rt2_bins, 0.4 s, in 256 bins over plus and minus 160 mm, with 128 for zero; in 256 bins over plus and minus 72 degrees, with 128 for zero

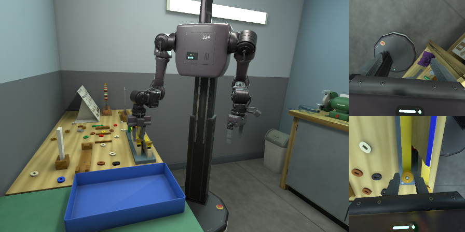R 389 -207 883, -1 -1 -100, -70 71 0, 32. L 222 241 911, 0 0 -100, 93 -36 0, 110. Base. Camera 1185 283 1252, -90 -35 -26, -37 93 5

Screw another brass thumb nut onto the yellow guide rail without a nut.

0 128 128 128 129 129 193 167 128 128 128 128 128 128 0 128 128 128
